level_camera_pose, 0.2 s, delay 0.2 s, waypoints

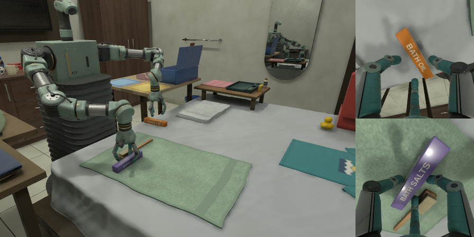R -236 566 918, 0 100 0, -85 0 52, 57, tips 0 -37 146, 31 18 146, -32 18 147. L -144 517 1397, 0 100 0, -48 0 -88, 66, tips 0 41 147, 35 -20 146, -35 -20 146. Base. Camera 597, 0 37 93, 100 0 0
R441641479500600500415500552057t500500500i500500500m500500500 L464629599500600500452500412066t500500500i500500500m500500500 B500500500

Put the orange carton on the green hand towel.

R428627480500600500415500552070t500494500i507503500m494503500 L463643599500600500452500412065t500498500i499501500m502501500
